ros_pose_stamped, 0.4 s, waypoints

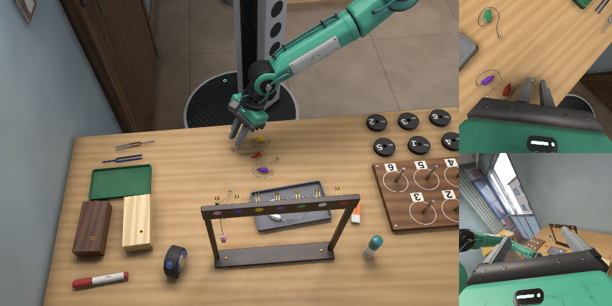R 489 131 1429, -15 99 -7, 97 13 -22, 110. L 394 409 850, 47 -6 -88, -10 -99 1, 18. Camera 818 902 1770, -34 -43 -84, -73 68 -5
right_pose: {position: {x: 0.4889, y: 0.1309, z: 1.4291}, orientation: {x: -0.534, y: -0.501, z: -0.384, w: 0.563}}
right_gripper: {position: 0.1100}
left_pose: {position: {x: 0.3942, y: 0.4088, z: 0.8500}, orientation: {x: 0.969, y: -0.048, z: 0.242, w: 0.017}}
left_gripper: {position: 0.0177}

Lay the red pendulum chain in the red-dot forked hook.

right_pose: {position: {x: 0.4890, y: 0.1310, z: 1.4290}, orientation: {x: -0.533, y: -0.501, z: -0.385, w: 0.563}}
left_pose: {position: {x: 0.4062, y: 0.4105, z: 0.8159}, orientation: {x: 0.969, y: -0.048, z: 0.242, w: 0.017}}
